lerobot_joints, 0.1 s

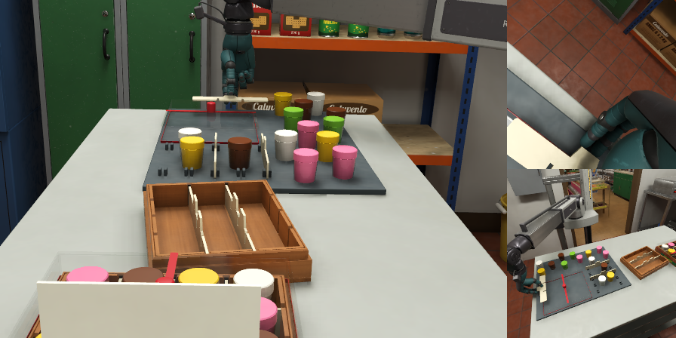R joints 32 93 303 1 -93 58, 727 -380 931, 0 61 -79, 0 -79 -61, 30, tips 15 25 122, 24 69 123, 6 69 123, -9 32 79, -19 32 71. Torso joints 621. Base. Camera 753 1011 1240, -6 -94 -33, -100 5 3
{"j1.pos": 32.1, "j2.pos": 92.6, "j3.pos": 302.7, "j4.pos": 0.6, "j5.pos": -93.2, "j6.pos": 58.1, "grip.pos": 32, "thumb_x.pos": 15.3, "thumb_y.pos": 24.8, "thumb_z.pos": 121.9, "index_x.pos": 23.6, "index_y.pos": 69.5, "index_z.pos": 123.0, "middle_x.pos": 6.0, "middle_y.pos": 69.4, "middle_z.pos": 123.3, "ring_x.pos": -9.0, "ring_y.pos": 31.5, "ring_z.pos": 78.6, "little_x.pos": -18.8, "little_y.pos": 31.9, "little_z.pos": 71.0, "t1.pos": 620.9, "forward.pos": 0.0, "left.pos": 0.0, "turn_left.pos": 0.0}

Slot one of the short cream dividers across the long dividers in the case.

{"j1.pos": 31.9, "j2.pos": 92.7, "j3.pos": 301.3, "j4.pos": 0.6, "j5.pos": -93.3, "j6.pos": 58.4, "grip.pos": 22, "thumb_x.pos": 15.3, "thumb_y.pos": 28.8, "thumb_z.pos": 121.9, "index_x.pos": 23.6, "index_y.pos": 63.5, "index_z.pos": 123.0, "middle_x.pos": 6.0, "middle_y.pos": 63.4, "middle_z.pos": 123.3, "ring_x.pos": -9.1, "ring_y.pos": 31.5, "ring_z.pos": 78.4, "little_x.pos": -17.6, "little_y.pos": 32.2, "little_z.pos": 70.7, "t1.pos": 620.9, "forward.pos": 0.0, "left.pos": 0.0, "turn_left.pos": 0.0}
